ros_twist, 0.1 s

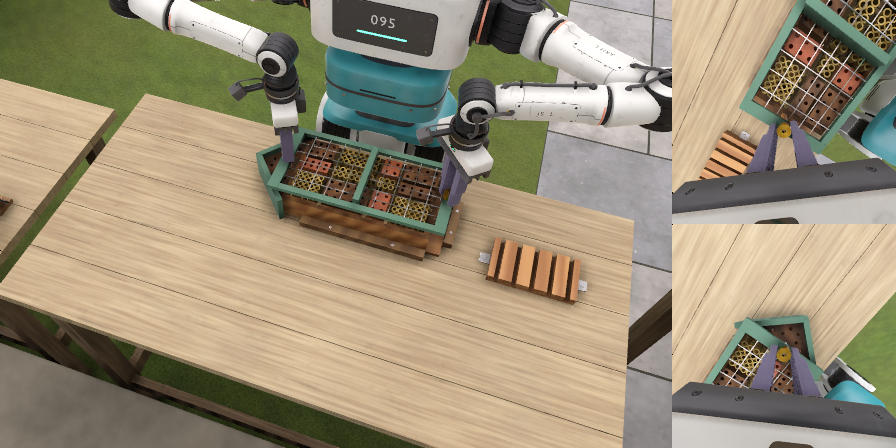R 299 -154 108, 0 0 -100, -88 -47 0, 25. L 300 208 108, 0 0 -100, -76 -65 0, 25. Base. Camera 1034 201 1029, -53 -17 -83, -32 95 1

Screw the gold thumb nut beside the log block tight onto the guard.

right_twist: {linear: {x: 0.000, y: 0.000, z: 0.000}, angular: {x: 0.00, y: 0.00, z: -0.24}}
right_gripper: {position: 0.035}
left_twist: {linear: {x: 0.000, y: 0.000, z: 0.000}, angular: {x: -0.04, y: -0.02, z: -0.32}}
left_gripper: {position: 0.040}
cmd_vel: {linear: {x: 0.000, y: 0.000}, angular: {z: 0.00}}
